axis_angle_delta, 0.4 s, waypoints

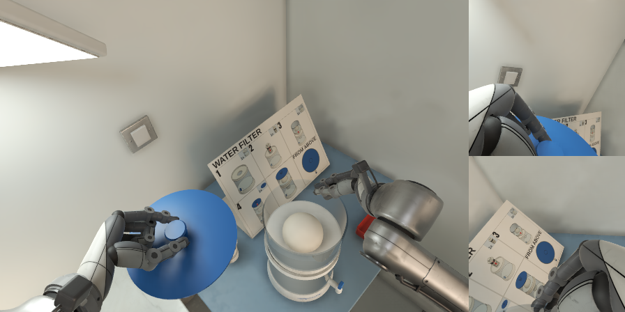R 640 -270 304, 64 46 -62, 32 -89 -33, 0, tips 17 43 134, 26 54 134, 7 62 135, -11 65 132. L 638 59 492, -7 -81 -59, -100 8 0, 14, tips 15 -30 133, 16 -72 135, 7 -49 68, -11 -46 60. Base. Camera 379 54 889, 61 -28 -74, -55 -83 -14

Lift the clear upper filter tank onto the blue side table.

right position: 0.0 -0.2 3.7; rotation: 0.94 0.35 0.00 1.1; thumb: 0.4 3.4 -1.9; index: -0.5 -1.7 -0.8; middle: -0.1 -1.1 -0.5; ring: 0.0 -0.8 -0.3
left position: 0.0 0.0 0.0; gripper: 0.1; thumb: 0.1 -3.5 -1.5; index: 0.7 3.5 -1.6; middle: 0.0 0.0 0.0; ring: 0.0 0.0 0.0
base: 0.0 0.0 0.0
